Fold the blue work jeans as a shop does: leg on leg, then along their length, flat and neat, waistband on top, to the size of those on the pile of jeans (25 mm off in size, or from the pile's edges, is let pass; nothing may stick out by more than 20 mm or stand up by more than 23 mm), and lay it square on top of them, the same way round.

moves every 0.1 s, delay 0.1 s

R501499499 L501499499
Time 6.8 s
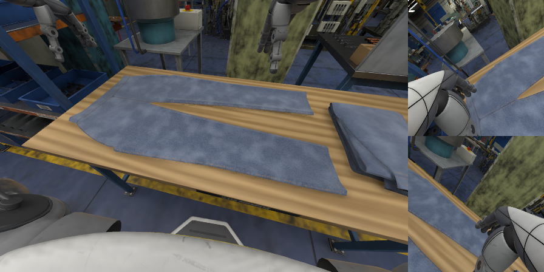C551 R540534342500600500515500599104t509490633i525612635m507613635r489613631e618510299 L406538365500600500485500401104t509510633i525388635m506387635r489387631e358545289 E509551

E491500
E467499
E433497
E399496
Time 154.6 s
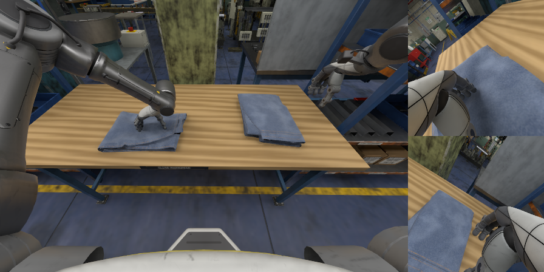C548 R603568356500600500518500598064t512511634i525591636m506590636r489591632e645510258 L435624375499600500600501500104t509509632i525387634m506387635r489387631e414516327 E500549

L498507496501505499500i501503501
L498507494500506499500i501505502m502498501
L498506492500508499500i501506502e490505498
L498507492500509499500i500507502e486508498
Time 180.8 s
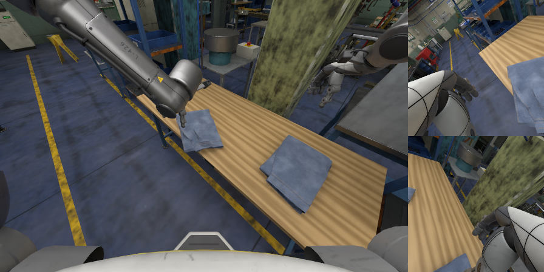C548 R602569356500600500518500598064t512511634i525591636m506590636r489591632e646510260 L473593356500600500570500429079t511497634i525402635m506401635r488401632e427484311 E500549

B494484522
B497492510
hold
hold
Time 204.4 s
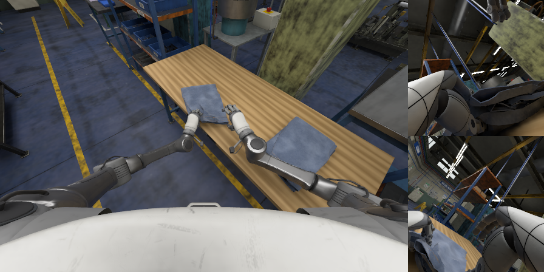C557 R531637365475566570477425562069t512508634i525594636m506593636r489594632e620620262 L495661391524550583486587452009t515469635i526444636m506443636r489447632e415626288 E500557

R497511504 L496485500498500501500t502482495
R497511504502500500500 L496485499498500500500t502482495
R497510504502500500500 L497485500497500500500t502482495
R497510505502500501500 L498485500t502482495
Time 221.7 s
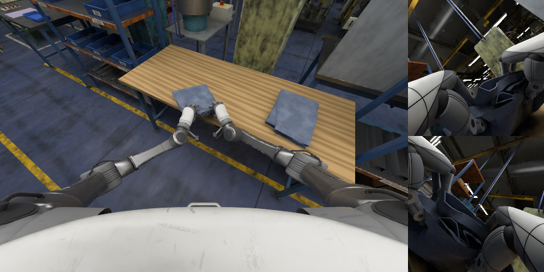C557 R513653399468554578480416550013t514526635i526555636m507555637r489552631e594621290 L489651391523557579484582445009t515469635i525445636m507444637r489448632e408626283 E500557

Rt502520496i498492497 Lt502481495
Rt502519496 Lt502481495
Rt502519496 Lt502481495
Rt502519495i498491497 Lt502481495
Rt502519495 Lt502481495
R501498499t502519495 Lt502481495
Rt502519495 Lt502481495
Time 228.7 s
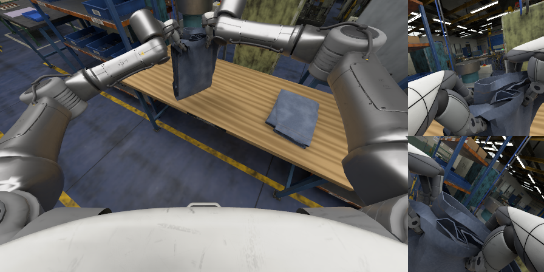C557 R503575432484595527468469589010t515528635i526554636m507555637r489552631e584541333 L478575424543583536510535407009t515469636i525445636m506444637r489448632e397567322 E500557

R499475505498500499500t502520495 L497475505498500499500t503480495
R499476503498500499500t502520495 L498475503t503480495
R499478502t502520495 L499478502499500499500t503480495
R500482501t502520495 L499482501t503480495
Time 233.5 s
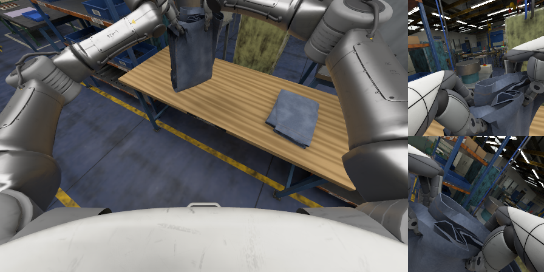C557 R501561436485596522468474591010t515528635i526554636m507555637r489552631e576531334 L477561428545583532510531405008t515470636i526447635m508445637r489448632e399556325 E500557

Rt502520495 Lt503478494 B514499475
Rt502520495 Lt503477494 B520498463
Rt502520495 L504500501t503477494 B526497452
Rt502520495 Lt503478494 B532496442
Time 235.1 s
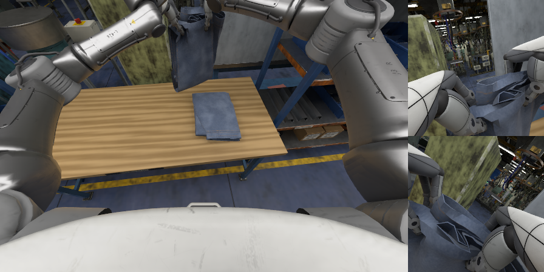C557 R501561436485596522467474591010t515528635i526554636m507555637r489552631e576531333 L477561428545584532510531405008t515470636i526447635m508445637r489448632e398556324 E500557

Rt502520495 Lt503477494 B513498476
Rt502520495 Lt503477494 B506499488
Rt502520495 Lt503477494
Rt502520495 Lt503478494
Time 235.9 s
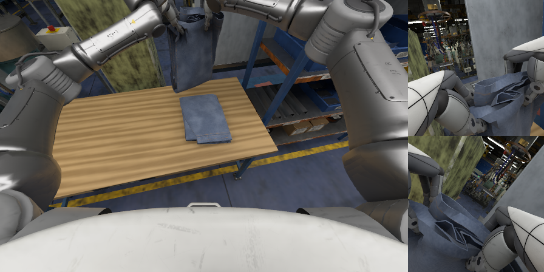C557 R501561436486596522467474591010t515528635i526554636m507555637r489552631e576531334 L477561428545583532511531405008t515470636i526447635m508445637r489448632e399556325 E500557

Rt502520495 Lt503478494
Rt502520495 Lt503478494
Rt502520495 Lt503477494
Rt502520495 Lt503477494
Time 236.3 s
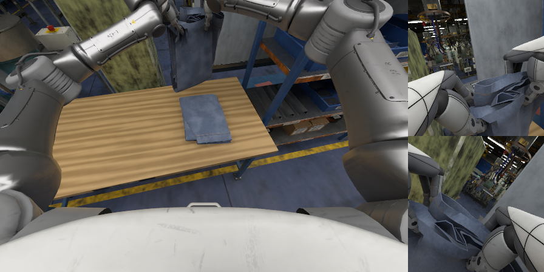C557 R501561436486596522467474591010t515528635i526554636m507555637r489552631e576531334 L477561428545583532511531405008t515470636i526447635m508445637r489448632e399556325 E500557

Rt502520495 Lt503477494
Rt502520495 Lt503478494
Rt502520495 Lt503478494
Rt502520495 Lt503477494
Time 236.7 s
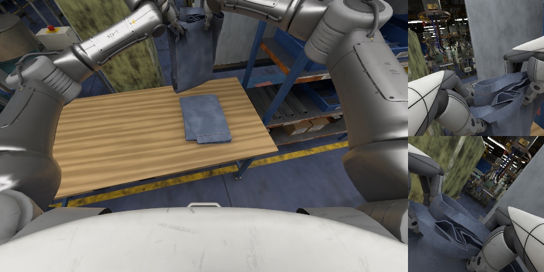C557 R501561436486596522467474591010t515528635i526554636m507555637r489552631e576531334 L477561428545583532511531405008t515470636i526447635m508445637r489448632e399556325 E500557

Rt502520495 Lt503477494
Rt502520495 Lt503477494
Rt502520495 Lt503478494
Rt502520495 Lt503478494
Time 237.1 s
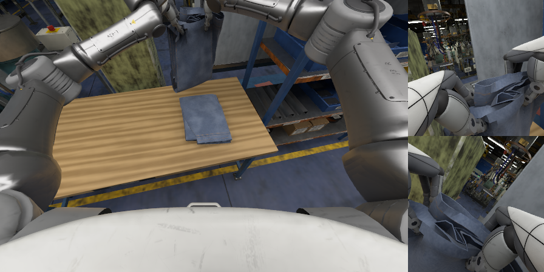C557 R501561436486596522467474591010t515528635i526554636m507555637r489552631e576531334 L477561428545583532511531405008t515470636i526447635m508445637r489448632e399556325 E500557

Rt502520495 Lt503477494
R501498497t502520495 Lt503477494
Rt502520495 Lt503477494
Rt502520495 Lt503478494
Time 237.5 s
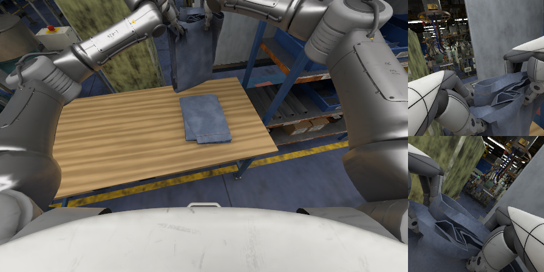C557 R501561436486596522467474591010t515528635i526554636m507555637r489552631e576531334 L477561428545583532511531405008t515470636i526447635m508445637r489448632e399556325 E500557

Rt502520495 Lt503478494
Rt502520495 Lt503477494
Rt502520495 Lt503477494
Rt502520495 Lt503477494
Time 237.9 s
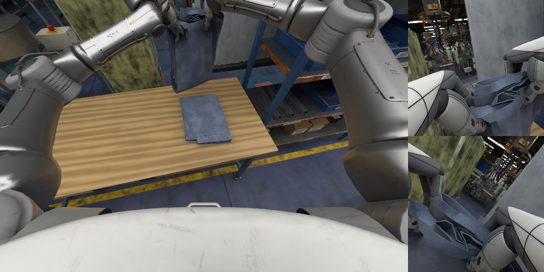C557 R501561436486596522467474591010t515528635i526554636m507555637r489552631e576531334 L477561428545583532511531405008t515470636i526447635m508445637r489448632e399556325 E500557

Rt502520495 Lt503478494
Rt502520495 Lt503478494
Rt502520495 Lt503477494
Rt502520495 Lt503477494
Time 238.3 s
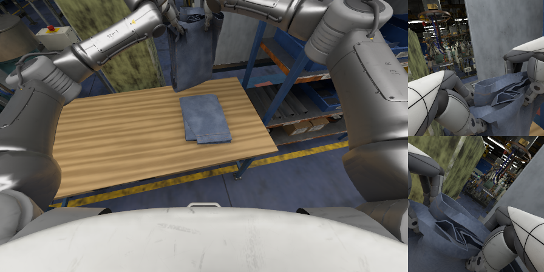C557 R501561436486596522467474591010t515528635i526554636m507555637r489552631e576531334 L477561428545583532511531405008t515470636i526447635m508445637r489448632e399556325 E500557

Rt502520495 Lt503477494
Rt502520495 Lt503478494
Rt502520495 Lt503478494
Rt502520495 Lt503477494
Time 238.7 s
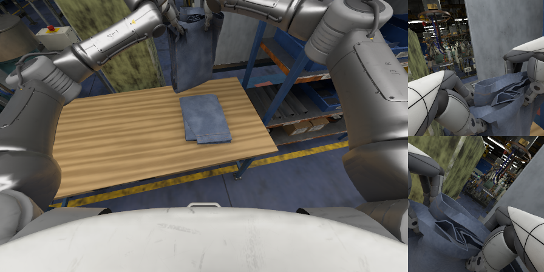C557 R501561436486596522467474591010t515528635i526554636m507555637r489552631e576531334 L477561428545583532511531405008t515470636i526447635m508445637r489448632e399556325 E500557

Rt502520495 Lt503477494
Rt502520495 Lt503477494
Rt502520495 Lt503478494
Rt502520495 L501498498t503478494
R501499498500501500500t502520495 L501499499500501500500t503477494
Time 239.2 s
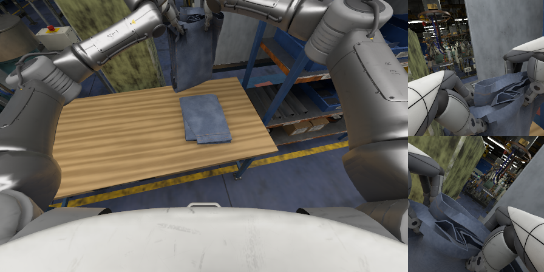C557 R501561436486596522467474591010t515528635i526554636m507555637r489552631e576531334 L477561428545583532511531405008t515470636i526447635m508445637r489448632e399556325 E500557

R502500498500502500500t502520495 L501500500500502500500t503477494
R502502498500504500500t502520495 L500501502501504500500t503477494
R502503498501505500500t502520495 L500503503501505500500t503478494
R501505499501505500500t502520495 L500505505501506500500t503477494
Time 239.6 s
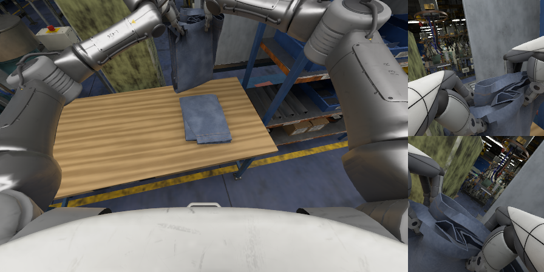C557 R502562436487596523471474592010t515528635i526554636m507555637r489552631e575532334 L477562429546583531507531405008t515470636i526447635m508445637r489448632e399556325 E500557

R502505499501506500500t502520495 L501505505501506500500t503477494
R502506499500507501500t502520495 L501505505500506500500t503477494
R502506499500507501500t502520495 L501505505500506500500t503477494
R502505499500506500500t502520495 L500505505501506500500t503477494
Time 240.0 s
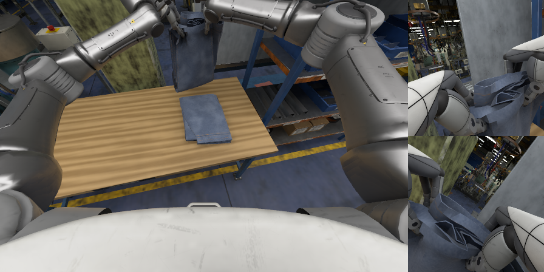C557 R502565437488596525479473594010t515528635i526554636m507555637r489552631e575534334 L477565432548583526499531405008t515470636i526447635m508445637r489448632e400556325 E500557

R502505499501506500500t502520495 L500504505501507500500t503478494
R502505498501506500500t502520495 L501505505501507500500t503477494
R502506498501506500500t502520495 L501505506501506500500t503477494
R502506499500506500500t502520495 L501507505501506500500t503477494
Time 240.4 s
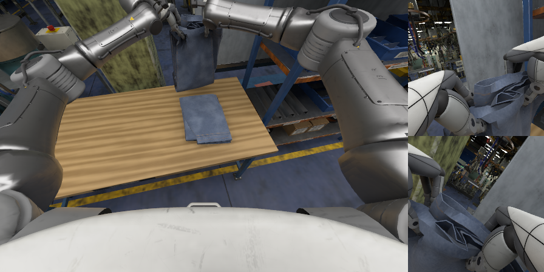C557 R503568438490596527487472595010t515528635i526554636m507555637r489552631e574536335 L478568435551583523490532406008t515470636i526447635m508445637r489448632e401556326 E500557

R502508499500506500500t502520495 L501508504501506500500t503477494
R502511499501506500500t502520495 L500510504501505500500t503478494
R502513498501506500500t502520495 L500512503501504500500t503477494
R501512498501505500500t502520495 L501511502501504500500t503477494
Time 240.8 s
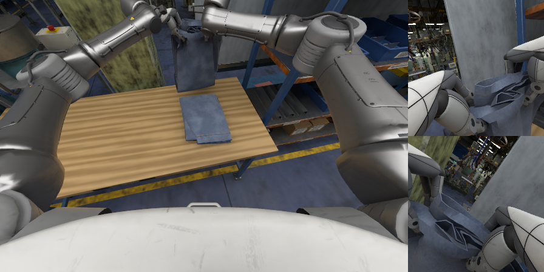C557 R503573438493596528496472596010t515528635i526554636m507555637r489552631e572539335 L478573438552583519483533407008t515470636i526447635m508445637r489448632e404556327 E500557

R501510498501504500500t502520495 L501509501501504500500t503477494
R502507498501503500500t502520495 L501506500501503500500t503477494
R502504498t502520495 L501503499t503477494
R501500498t502520495 L501500498t503477494
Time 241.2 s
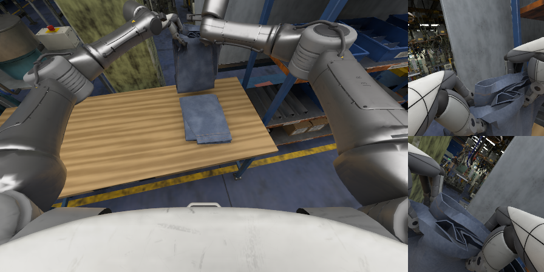C557 R504577438494595529500471596010t515528635i526554636m507555637r489552631e571542335 L478578439553583518478534408008t515470636i526447635m508445637r489448632e405558328 E500557

Rt502520495 Lt503477494
Rt502520495 Lt503477494
Rt502520495 Lt503477494
Rt502520495 Lt503477494
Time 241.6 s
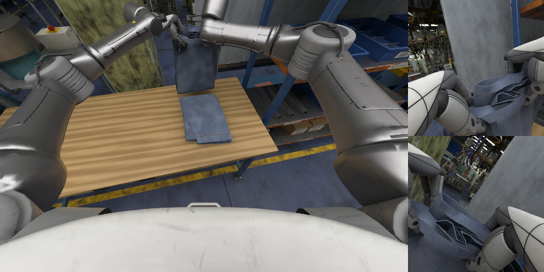C557 R504578438494595529500470596010t515528635i526554636m507555637r489552631e571543335 L478578439553583518478534408008t515470636i526447635m508445637r489448632e406558328 E500557

Rt502520495 Lt503477494
Rt502520495 Lt503477494
Rt502520495 Lt503477494
Rt502520495 Lt503477494
Rt502520495 Lt503477494
Rt502520495 Lt503477494
Rt502520495 Lt503477494
Rt502520495 L500498498501501500500t503477494
R501500497500501500500t502520495e495500501 L501500497t503477494
R502503497t502520495e496501501 L501503497t503477494
R502507496501501500500t502520495 L501507497500501500500t503477494
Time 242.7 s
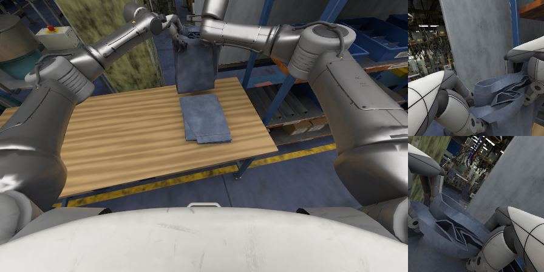C557 R503578438495595529501471596010t515528635i526554636m507555637r489552631e571543335 L478578440553583518478534409008t515470636i526447635m508445637r489448632e406558328 E500557

R502510495501502500500t502520495 L501510496501502500500t503478494e505503502
R502513494501502500500t502520495 L502512495501502500500t503478494
R502514494501502500500t502520495 L502513494502502500500t503477494
R503513490502501500500t502520495 L503513490502501500500t503477494
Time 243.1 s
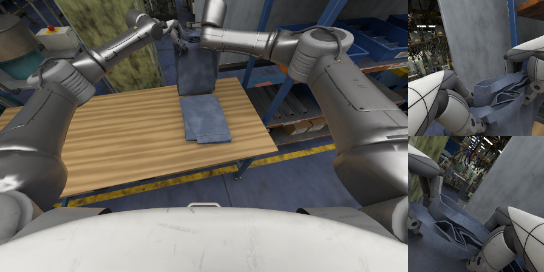C557 R504583437495595531503469595010t515528635i526554636m507555637r489552631e572545335 L478583439554583517476535409008t515470636i526447635m508445637r489448632e405560327 E500557

R503511487502499501500t502520495 L503511485502500500500t503477494
R504510484502498500500t502520495 L504509482503499500500t503478494
R505509484502498500500t502520495 L504509481503498500500t503477494
R505510484502498500500t502520495 L504509482502498500500t503477494
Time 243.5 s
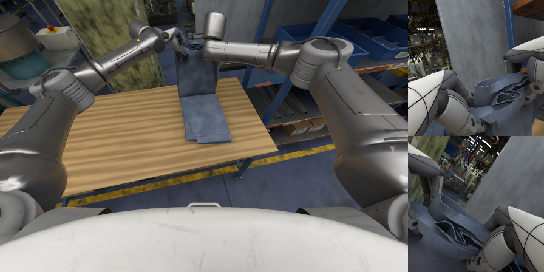C557 R505588434495594533503467594010t515528635i526554636m507555637r489552631e577550334 L479588436554582519475537410008t515470636i526447635m508445637r489448632e402566325 E500557

R505510484501498500500t502520495 L504509482502499500500t503477494
R505509484501498500500t502520495 L504509482502499500500t503478494
R504508484501497500500t502520495e511505497 L504508482502499500500t503478494
R504508484501497500500t502520495 L504508481502499500500t503478494
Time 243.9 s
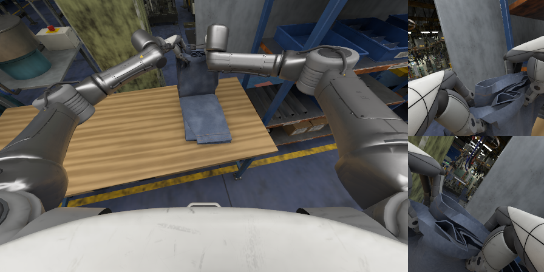C557 R506593428495593536500464593011t515528635i526554636m507555637r489552631e583554333 L480593429552582524478540411008t515470636i526447635m508445637r489448632e399574321 E500557

R504509484501498500500t502520495 L504508481t503478494
R505509484501498500500t502520495 L504508482501499500500t503478494
R505508484502498501500t502520495 L504508482502499501500t503477494
R505509483502498501500t502520495 L504509482502499501500t503478494
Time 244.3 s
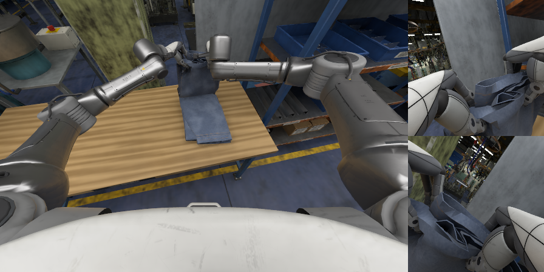C557 R508597422494593537496462593010t515528635i526554636m507555637r489552631e588556331 L482597422552581527480542411008t515470636i526447635m508445637r489448632e397582317 E500557

R504509484501498500500t502520495 L504509482502499500500t503478494
R504510485501498500500t502520495 L504510483502499500500t503478494e500516491
R504510485502498500500t502520495 L504510483502499501500t503478494e501515491
R504511485502499500500t502520495 L504510484502499501500t503478494e502515491
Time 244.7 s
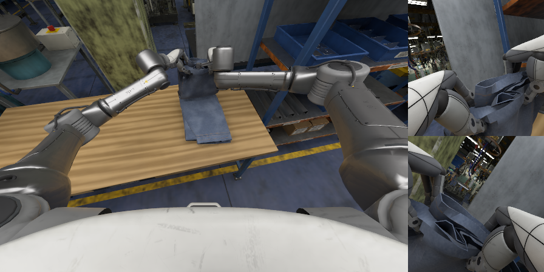C557 R509602416492592539494460592010t515528635i526554636m507555637r489552631e593560329 L483601416550581530481544412008t515470636i526447635m508445637r489448632e396590312 E500557

R504510485502499500500t502520495 L504511484503500501500t503478494e502516490
R504511485502498500500t502520495 L503511484503500501500t503478494e502517490
R503511485502498500500t502520495 L503511484503500501500t503478494e502516490
R504511486502499500500t502520495 L503511484t503478494
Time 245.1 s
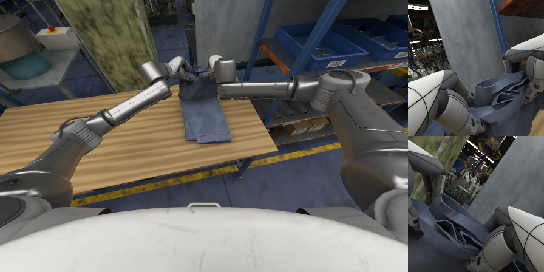C557 R510606411491590542492458590010t515528635i526554636m507555637r489552631e597565327 L484606411549581533481547414008t515470636i526447635m508445637r489448632e396597307 E500557

R504510486502499500500t502520495e506508495 L504511484502500500500t503478494
R504511485502498500500t502520495e507510494 L504511484503499501500t503478494
R504510485502498500500t502520495e507510494 L503511484503499501500t503478494
R504511485503499500500t502520495e506511494 L503511484503500501500t503478494
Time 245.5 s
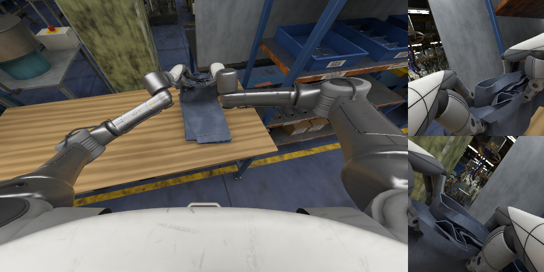C557 R511612406490589545490455589010t515528635i526554636m507555637r489552631e600569324 L486612404547580537482550415008t515470636i526447635m508445637r489448632e397604302 E500557

R504511486503499500500t502520495 L503511484503500501500t503478494
R503512486503498500500t502520495 L503512484503499501500t503478494
R503511486503498500500t502520495 L503512484504499501500t503478494
R504511486503498501500t502520495 L504512485504500501500t503478494
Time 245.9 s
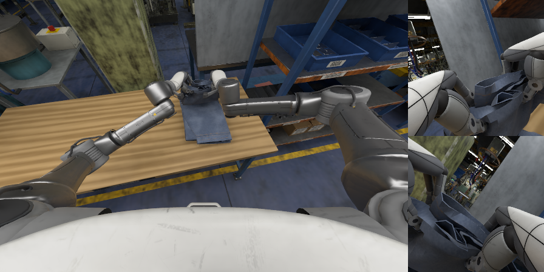C557 R512617400489587548488451586010t515528635i526554636m507555637r489552631e603574321 L487617398546579540482553417008t515470636i526447635m508445637r489448632e398612296 E500557

R504512486503499501500t502520495 L503512485504500502500t503478494
R504512486503499500500t502520495 L504512485503499502500t503478494
R503512486504498500500t502520495 L503512484503499501500t503478494
R504512486504498500500t502520495e505510492 L503511484504499501500t503478494
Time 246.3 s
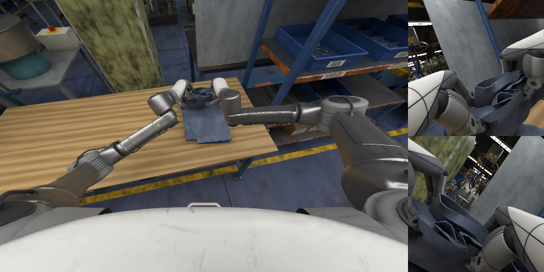C557 R513622395488585552487447584010t515528635i526554636m507555637r489552631e606580318 L488622393544578545482556420008t515470636i526447635m508445637r489448632e401619289 E500557

R504512486503498500500t502520495 L503512485504500501500t503478494
R504511486503499500500t502520495 L503512485504500501500t503478494
R503511486503499501500t502520495 L503512485504500501500t503478495
R503512486504499501500t502520495 L503512484504499502500t503478495
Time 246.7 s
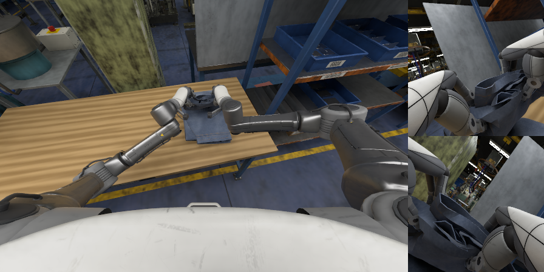C557 R515628390486582555485443581010t515528635i526554636m507555637r489552631e608585314 L489628387542576549482560422008t515470636i526447635m508445637r489448632e404626281 E500557

R504512485504499501500t502520495 L503512484504499502500t503478494
R504512485504499500500t502520495 L504512484505500502500t503478494
R503511485504499500500t502520495e503510492 L503512484505500502500t503478494e508511481
R503510486504499500500t502520495e502508494 L502511485504500501500t503478494e507510483
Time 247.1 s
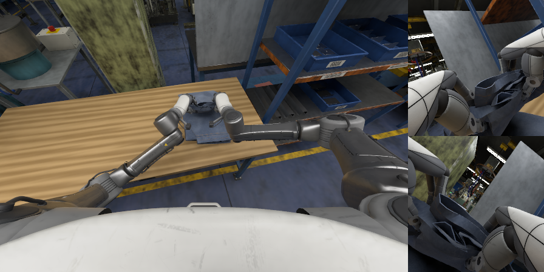C557 R516633385485579560485438577010t515528635i526554636m507555637r489552631e610591309 L490633382539574554481564426008t515470636i526446635m508445637r489448632e409632272 E500557

R502509488503499501500t502520495 L502509487503500501500t503478494e508509484
R502506490502500501500t502520495 L502506490503500501500t503478495
R501504492501500500500t502520495 L501504492t503478494
R501501495t502520495 L501502495501501500500t503478494
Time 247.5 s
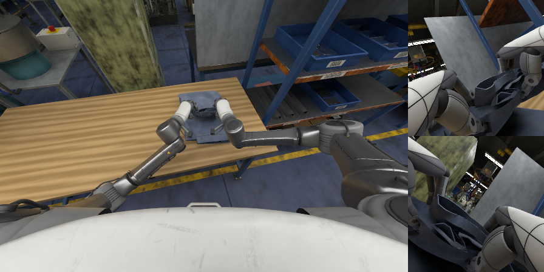C557 R517637381484576563485435574010t515528635i526554636m507555637r489552631e611594306 L491637377538573558480567429008t515470636i526446636m508445637r489448632e412636265 E500557

Rt502520495 Lt503478494
R500499499500500500500t502520495 Lt503478494
Rt502520495 Lt503478494
Rt502520495 Lt503478494
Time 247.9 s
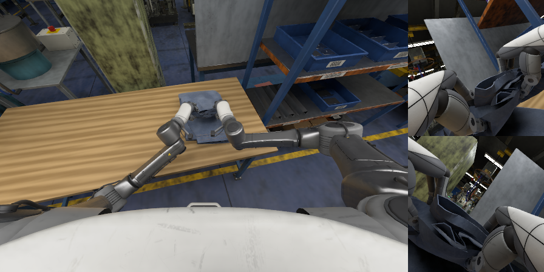C557 R517638380484575564485434574010t515528635i526554636m507555637r489552631e611595306 L491638376538572558479568430008t515469636i526446636m508445637r489448632e412637263 E500557

Rt502520495 Lt503478494
Rt502520495 Lt503478494
Rt502520495 Lt503478494
Rt502520495 Lt503478494
Rt502520495 Lt503478494
Rt502520495 Lt503478494
Rt502520495 Lt503478494
Rt502520495 Lt503478494
Rt502520495 Lt503478494
Rt502520495 Lt503478494
Rt502520495 Lt503478494
Rt502520495 Lt503478494
R500499497t502520495 L500499497t503478494
R501500496501500500500t502520495 L500501496501500501500t503478494
R501502494t502520495 L500502494502500501500t503478494
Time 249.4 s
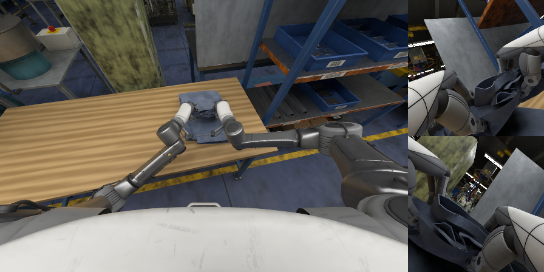C557 R517638380484575564485434574010t515528635i526554636m507555637r489552631e611595306 L491638376538572558479568430008t515469636i526446636m508445637r489448632e412637263 E500557

R501504492502499500500t502520495 L501504492502500501500t503478494
R501505490502499500500t502520495 L501505490502500501500t503478494
R502506489502500500500t502520495 L501506489502500501500t503478494
R502506489502500501500t502520495 L501506489503500501500t503478494
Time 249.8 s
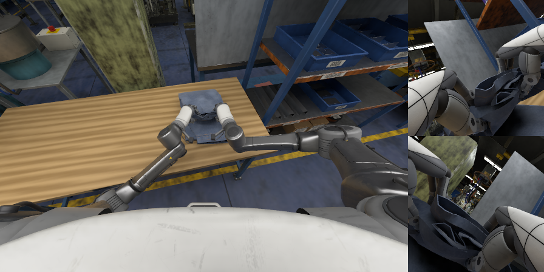C557 R517640378483574565484433572010t515528635i526554636m507555637r489552631e611597304 L492640374537571560479569431008t515469636i526446636m508444637r489448632e415638259 E500557

R502507489503500500500t502520495 L502508488503500502500t503478494
R502507489503499500500t502520495 L502507488503500502500t503478494
R502507488503499500500t502520495e501504496 L501507489503500501500t503478494
R502507488t502520495 L501507489503501501500t503478494
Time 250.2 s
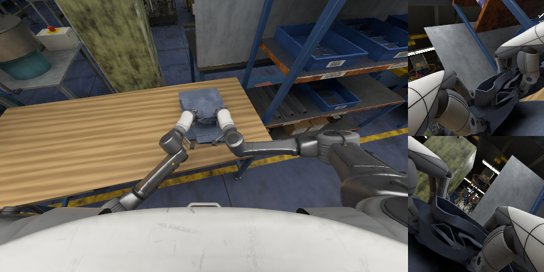C557 R518644374483571568484429569010t515528635i526554636m507555637r489552631e611600301 L492643370535569563477572434008t515469636i526446636m508444637r489448632e419641252 E500557

R501506489502500500500t502520495 L501507488503501501500t503478494
R501506489503500501500t502520495 L500506488503500501500t503478494
R502506488503500501500t502520495 L501506488503500501500t503478494
R502506489503500500500t502520495 L501505489503500502500t503478494
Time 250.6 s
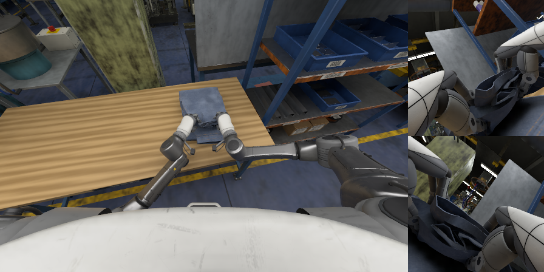C557 R518646370482568571485427567010t515528635i526554636m507555637r489552631e612602299 L493646366534567566476574437008t515469636i526446636m508444637r489448632e424643244 E500557

R501504490502500500500t502520495 L500505490t503478494
R500503492502500500500t502520495 L500504492502500501500t503478494
R500503494t502520495 L500503494t503478494
Rt502520495 L500501496t503478494
